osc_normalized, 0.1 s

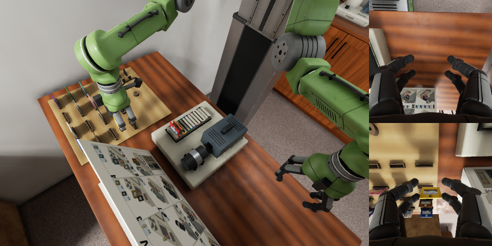R 518 -49 106, 2 -1 -100, -1 100 -1, 46, tips 19 -31 146, 18 31 146, -18 32 146, -18 -32 146. L 259 444 150, 0 0 -100, 0 100 0, 67, tips 18 41 146, 18 -41 146, -18 -41 146, -18 41 146. Base. Camera 600 329 623, -39 -39 -83, -78 62 8

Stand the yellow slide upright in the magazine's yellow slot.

[-0.113, 0.086, 0.055, -0.017, 0.002, 0.000, 0.26, 0.000, 0.000, 0.000, 0.000, 0.000, 0.000, 0.000, 0.000, 0.000, 0.000, 0.000, 0.000, -0.003, -0.001, 0.001, 0.000, 0.000, 0.000, -0.06, 0.000, 0.000, 0.000, 0.000, 0.000, 0.000, 0.000, 0.000, 0.000, 0.000, 0.000, 0.000, 0.000, 0.000, 0.000]
